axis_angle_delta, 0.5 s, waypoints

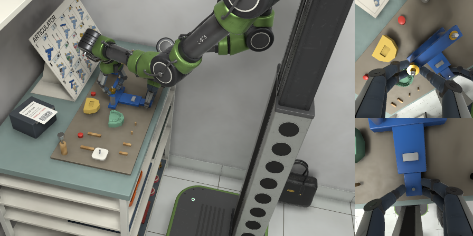R 396 -97 889, 21 1 -98, 1 -100 -1, 28, tips 0 -23 145, 12 22 145, -12 22 145. L 527 -47 963, 0 1 -100, -73 -69 -1, 21, tips 0 20 145, 12 -17 146, -12 -18 146. Base. Camera 102 1089 1947, 10 -72 -68, -97 -21 8

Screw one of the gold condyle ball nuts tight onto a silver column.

right position: 0.0 0.0 0.0; rotation: -0.94 0.24 0.25 0.1; gripper: 1.3; thumb: 0.0 2.4 -0.9; index: 0.0 -1.9 -0.7; middle: 0.0 -2.0 -0.7
left position: 0.1 0.0 0.1; rotation: 0.00 0.00 1.00 75.2; gripper: 2.0; thumb: 0.0 -0.1 0.0; index: 0.0 0.0 0.0; middle: 0.0 0.0 0.0
